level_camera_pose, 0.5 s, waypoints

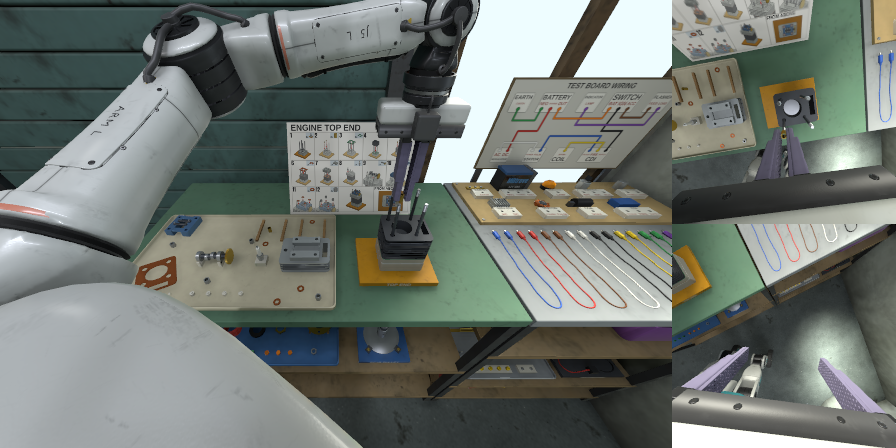R 438 207 25, 0 100 0, 83 0 -56, 128. L 132 253 373, 0 100 0, 100 0 -3, 10. Base. Head 34 42. Camera 506, 0 67 74, 100 0 0
R609552256500600500583500444128 L533563343500600500600500497010 B500500500 E500500

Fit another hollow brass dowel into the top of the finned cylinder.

L533566343499600500600501498000
